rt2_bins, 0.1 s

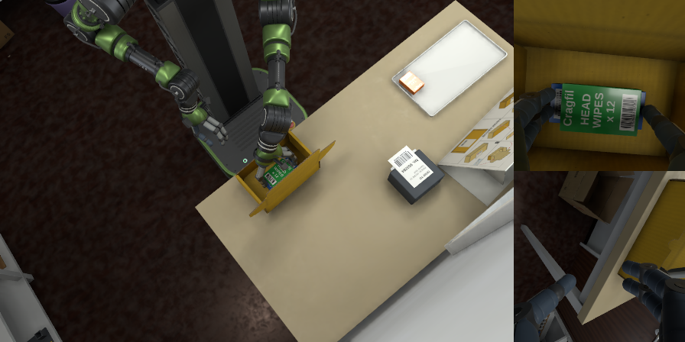R 268 -217 872, 70 7 -71, 58 52 63, 54, tips 0 -36 145, 12 35 147, -12 35 147. L 482 -125 856, 26 2 -97, 4 -100 -1, 103, tips 0 60 145, 12 -58 147, -12 -62 147. Base. Camera 948 -308 2334, -33 8 -94, 61 78 -14

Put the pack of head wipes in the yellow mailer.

0 128 128 128 128 128 128 144 128 128 128 128 128 128 128 128 128 127 128 137 128 128 128 50 128 128 128 128 128 128 128 129 128 128 128 128
